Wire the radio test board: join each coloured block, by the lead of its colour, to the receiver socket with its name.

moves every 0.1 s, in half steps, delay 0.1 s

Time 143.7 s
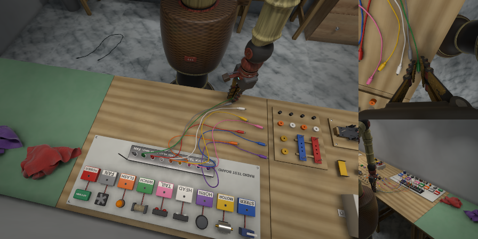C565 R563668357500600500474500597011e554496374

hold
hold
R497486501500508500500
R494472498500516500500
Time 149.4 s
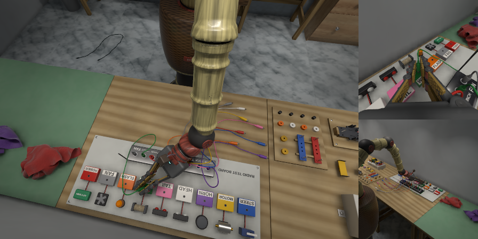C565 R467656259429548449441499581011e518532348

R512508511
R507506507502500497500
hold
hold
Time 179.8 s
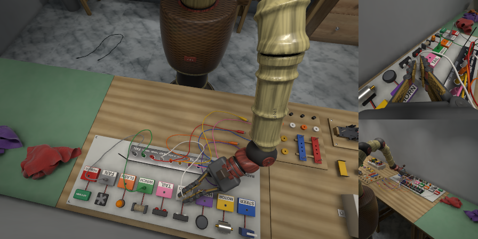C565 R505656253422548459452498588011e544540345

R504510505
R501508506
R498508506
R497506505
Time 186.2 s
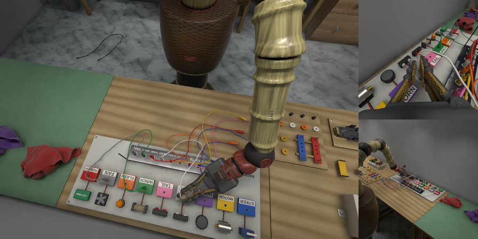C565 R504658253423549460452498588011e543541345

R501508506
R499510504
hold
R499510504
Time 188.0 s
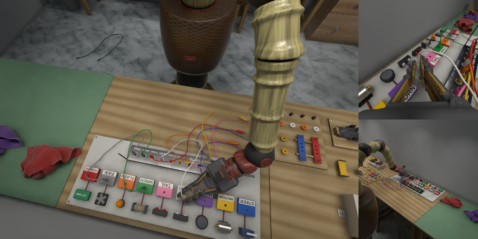C565 R505658253422547459453497588011e544544344

R503528507
hold
hold
R504518508
R509510508
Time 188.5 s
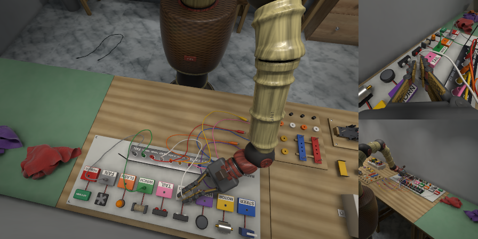C565 R505658253422547459453497588011e544544343

R510510510
R512514511
R512520511
R510526510
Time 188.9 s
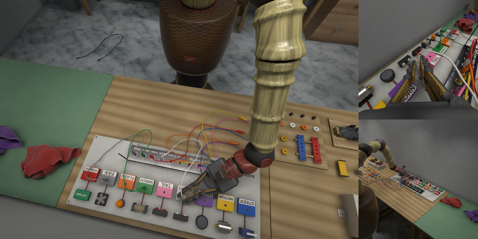C565 R504658253422547459452497588011e544542344

R507526507
hold
hold
R509526508
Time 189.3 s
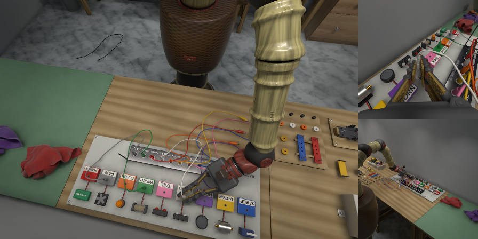C565 R505658253422547459453497588011e544543344

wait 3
R510516510
R512510511
R514510512
R515516513
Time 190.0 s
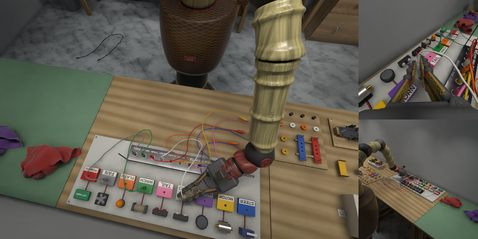C565 R505658253422547459452497588011e544543344

R515520513
R514526512
R512526511
R510526510
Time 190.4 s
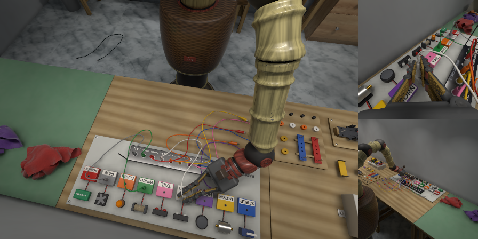C565 R505658253421546459452498588011e544543344

hold
R512526511
hold
hold
hold
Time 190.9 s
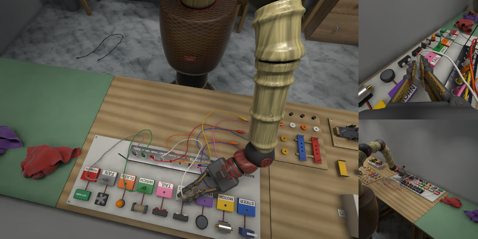C565 R505658253421546459453498588011e544544344

R505512506
R499500504504498491510
R499498504503498492506
hold
R502498504
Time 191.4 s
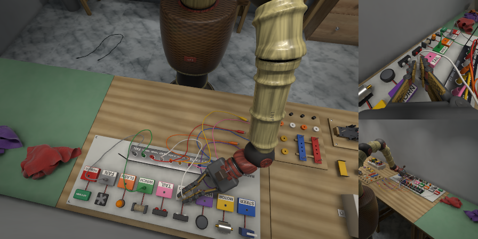C565 R505658253422548459452497588011e544541344

R502498504499500494500
hold
R498496506
R495482507
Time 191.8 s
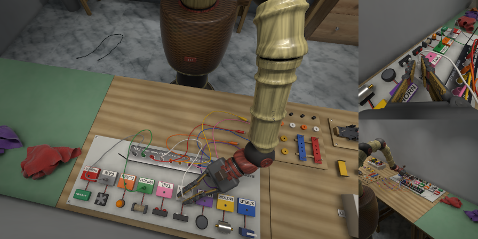C565 R505658252423549459452498588017e543540344

R494466505
R494468501
R496484502
R498498503
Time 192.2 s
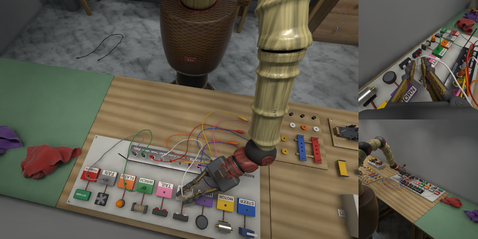C565 R504654253424550459452498588017e543536345

hold
R499496502500500500483
hold
hold
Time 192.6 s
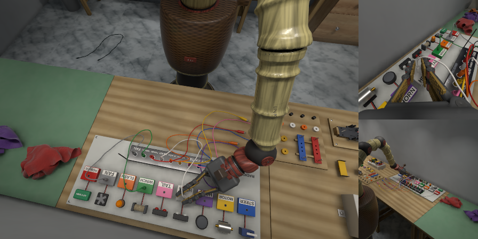C565 R504654253424550459452498588017e543536345

hold
hold
hold
hold
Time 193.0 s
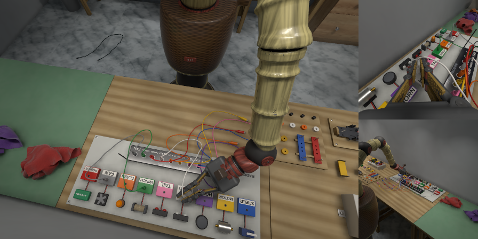C565 R504654253424550459452498588009e543536345

hold
hold
hold
hold
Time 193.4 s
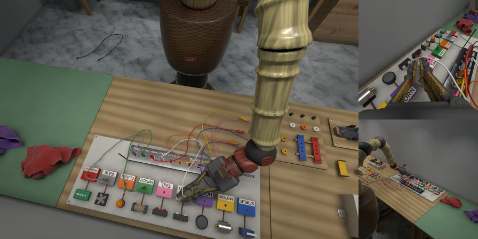C565 R504654253423550459452497588008e543536345

hold
R502508501
R503518502
R503530502
R503536502
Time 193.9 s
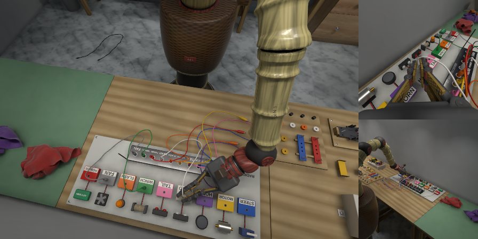C565 R504654253423549460452497588008e543538345

R503534502
hold
hold
hold
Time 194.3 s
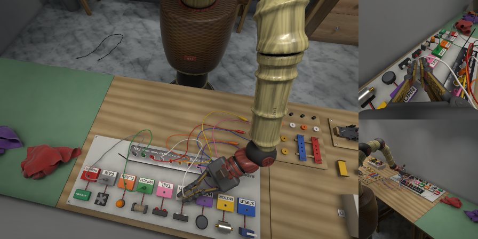C565 R504655253422547459453498588008e544541344

R499514504
R498498503
R498494503
hold
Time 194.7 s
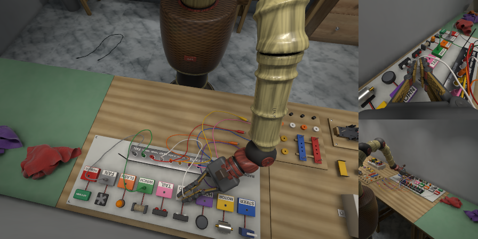C565 R504655253422548459452497588008e543539344

hold
R501494503497500498510
R501496503
hold
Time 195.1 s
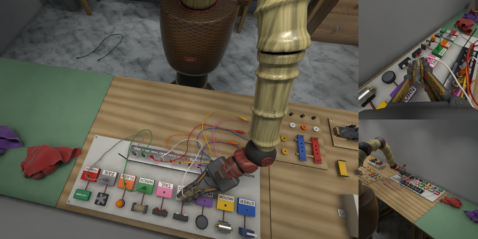C565 R504655253423549459452497588008e543537345

hold
hold
hold
hold
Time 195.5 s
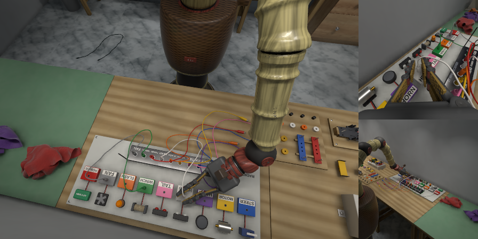C565 R505655253423550459452498588019e543537345

hold
hold
R505490506
R516480511497500498500
R532464520498500496500
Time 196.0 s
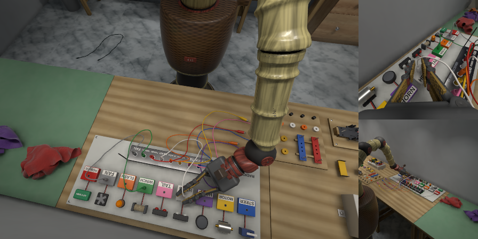C565 R505655253423550459452498588018e543537345

R546452529501500496506
R560434536504500491500
R569424541506502487500
R572420547511512481500
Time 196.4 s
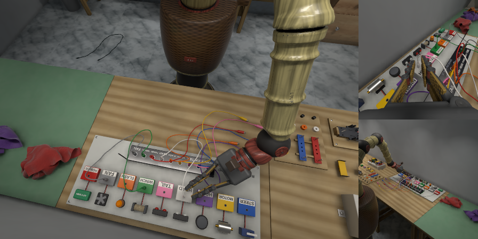C565 R513647258425552459452500588019e547527350

R572432557514522473500
R570448568515538464500
R569466579514552459500
R569482587512564455500
